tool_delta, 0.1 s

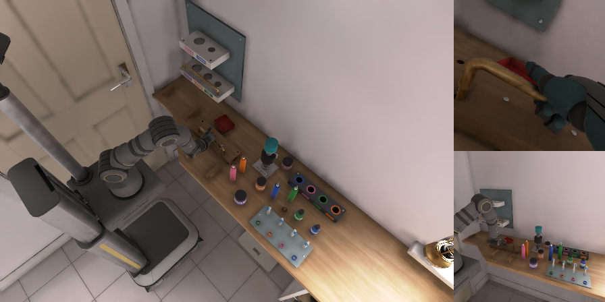R -83 1194 786, -5 92 40, 79 -21 58, 0, tips 53 81 67, 19 40 51, 4 40 50. Base. Camera 1223, 1 86 52, 100 -1 0

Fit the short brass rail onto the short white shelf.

R504502490500500500501t498501499i500501498m500501497
